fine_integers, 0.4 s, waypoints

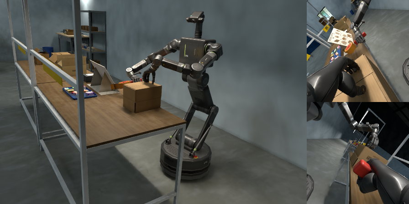R 355 -355 858, 4 54 -84, 27 80 53, 0, tips 16 58 102, 20 36 74, 6 34 74, -8 29 73, -17 30 77. L 468 -75 988, 0 0 -100, 4 100 0, 51, tips 15 -14 125, 21 -80 126, 5 -80 125, -12 -81 122, -28 -83 110. Base. Camera 1774 1423 1491, -63 -70 -32, -75 66 5
35512,-35523,85755,-4173,-29461,-8778,0,1574,5767,10233,1993,3596,7413,564,3444,7393,-798,2889,7253,-1727,3006,7677,46757,-7460,98828,633,31363,-48,5136,1527,-1373,12472,2116,-7992,12567,454,-8027,12540,-1249,-8090,12174,-2753,-8270,10951,0,0,0

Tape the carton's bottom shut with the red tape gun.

42444,-33199,92365,-6727,-26923,-11039,0,1975,7868,8132,1977,3566,6933,539,3384,6910,-848,2930,6692,-1496,3040,7549,46794,-7192,98045,600,31389,0,5795,1520,-864,12485,2112,-8365,12583,354,-8027,12540,-1252,-8074,12171,-2762,-8273,10950,-19,4,0
